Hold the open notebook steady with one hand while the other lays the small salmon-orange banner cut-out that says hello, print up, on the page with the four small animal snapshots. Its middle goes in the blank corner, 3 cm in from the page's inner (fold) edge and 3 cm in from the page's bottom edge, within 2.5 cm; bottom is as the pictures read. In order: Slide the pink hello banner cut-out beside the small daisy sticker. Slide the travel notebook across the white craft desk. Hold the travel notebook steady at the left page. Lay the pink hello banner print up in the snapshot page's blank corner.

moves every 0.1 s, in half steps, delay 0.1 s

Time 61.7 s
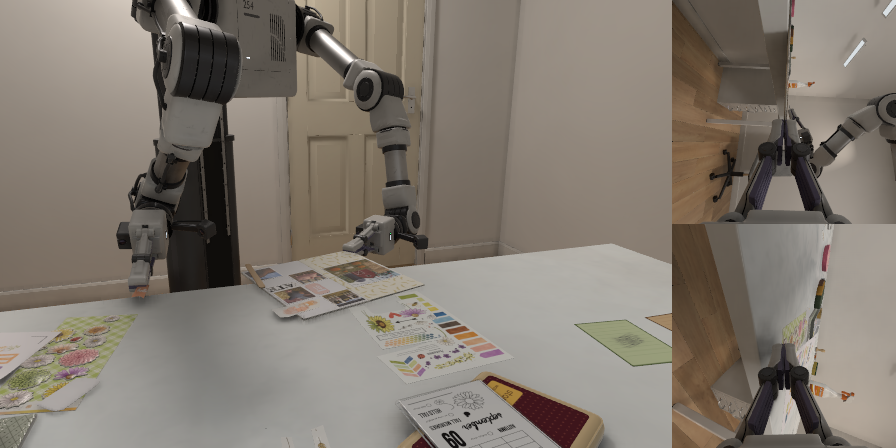C516 R428569415519538409513408464000e452491423 L507575469445504417498400497001e524502545

R550496492498474500500
R558496497502472500500
R569494504508470503500
R577494514514468505500
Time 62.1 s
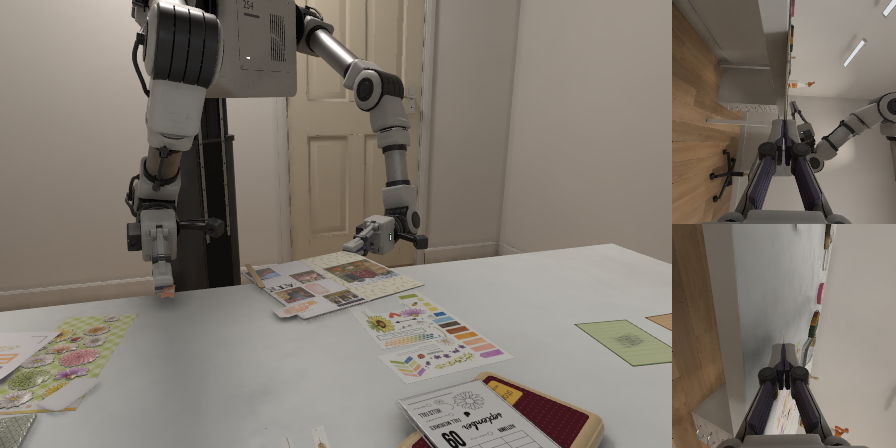C516 R438568412535538415521408467000e448486419 L507575469445504417498400497001e524502545

R582494523519468507500
R581494534519468507500
R582494543519468507500
R575496554519468507500
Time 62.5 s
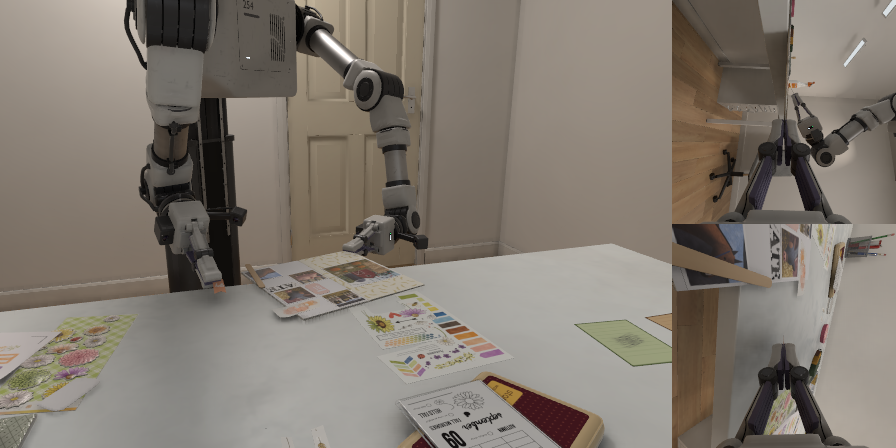C516 R455567416550549429532413463000e448475417 L507575469445504417498400497001e524502545

R569496561519470507500
R560496567512482505500
R550496572
R536496577500498500500
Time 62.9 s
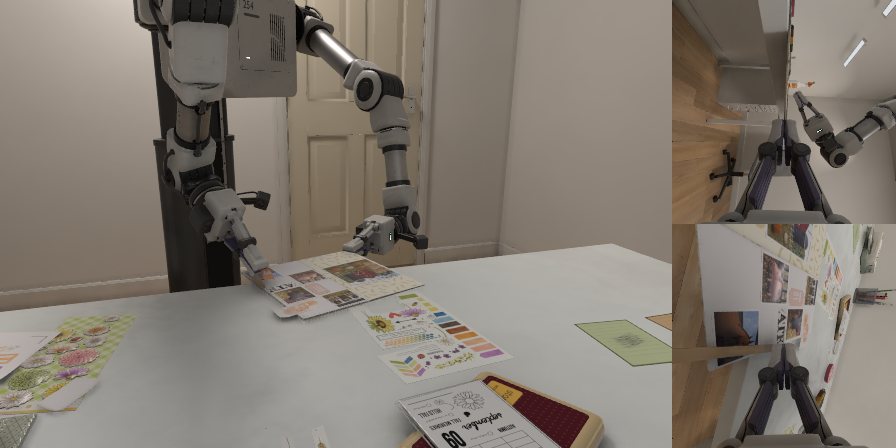C516 R470566428560559446543419460000e458469420 L507575469445504417498400497001e524502545

R526496574
R511498559
R503498542
R500498524
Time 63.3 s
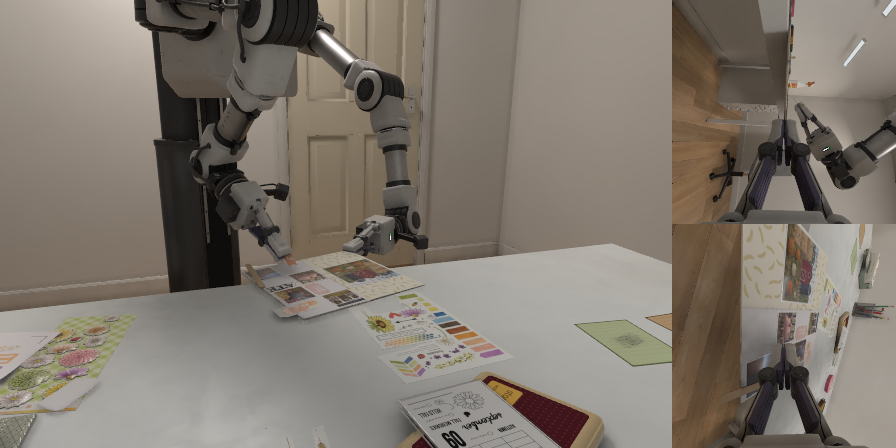C516 R476566442560559446543419460000e479474436 L507575469445503417498400497001e524502545

hold
hold
hold
hold
R498500502
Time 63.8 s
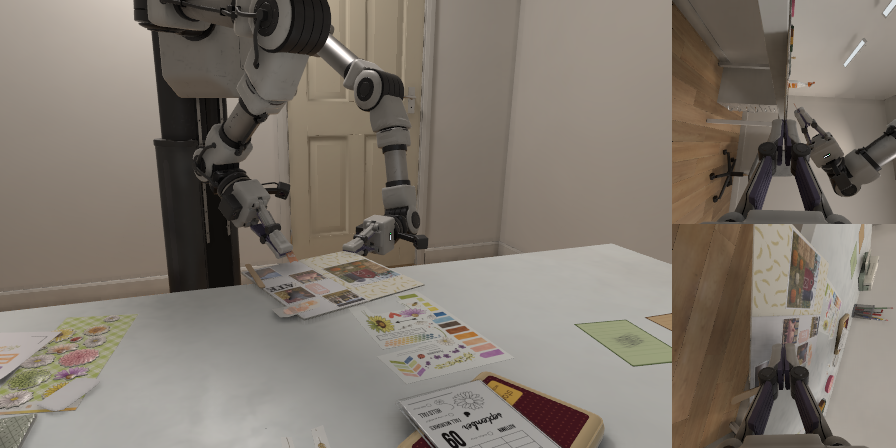C516 R476566445560559446543419460000e482476440 L507575469445504417498400497001e524502545

R498506502
R500514502
R500516502
R498512504
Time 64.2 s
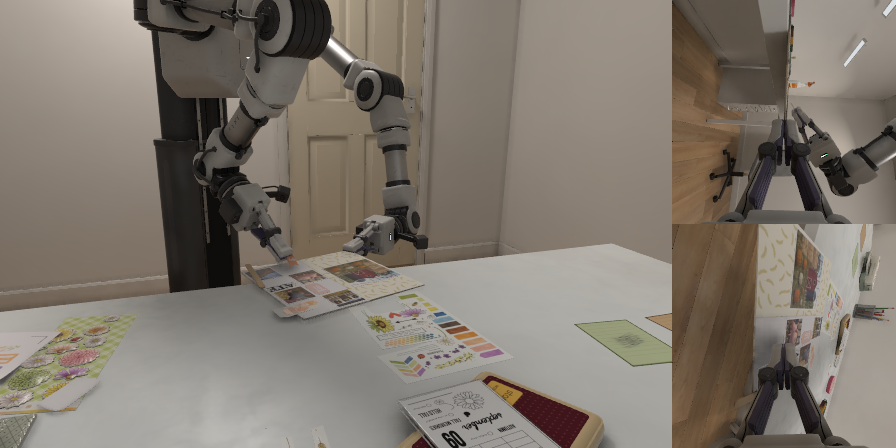C516 R476568445560559446543419460000e483478440 L507575469445504417498400497001e524502545

hold
R500500502
hold
hold
R498498502500500500510
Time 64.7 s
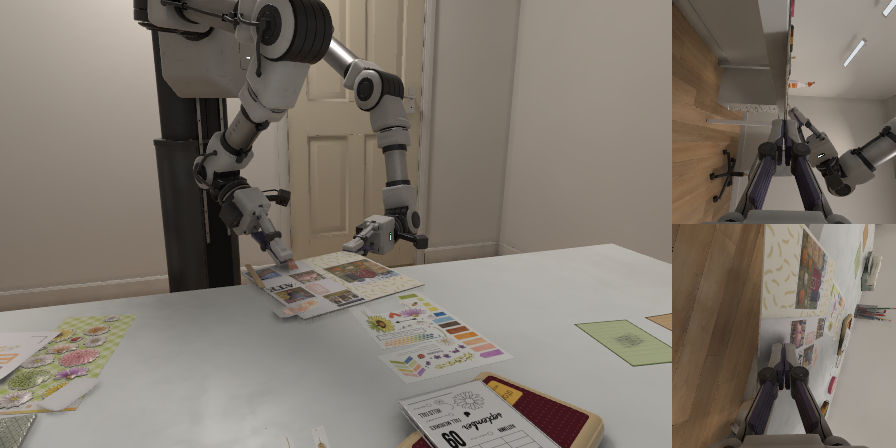C516 R476570445560559446543419460000e483479441 L507575469445504417498400497001e524502545

R498498502500500500506
hold
hold
hold
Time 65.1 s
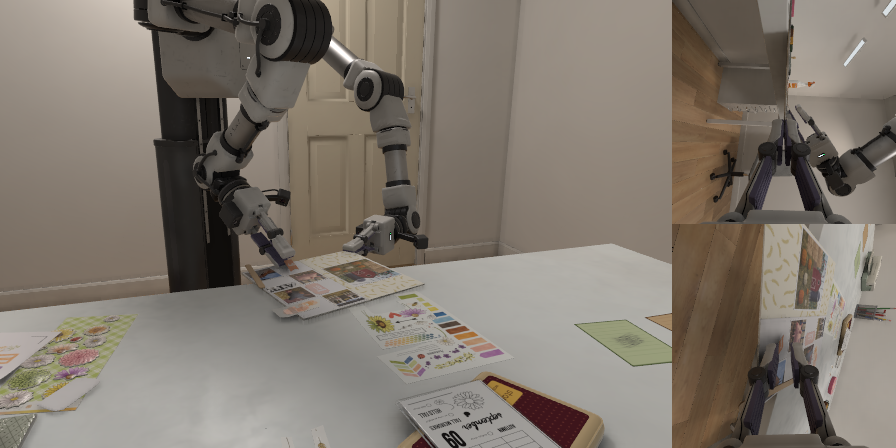C516 R476569445560559446543419460015e483479441 L507575469445504417498400497001e524502545

hold
hold
R493498509
R485494515500500500509
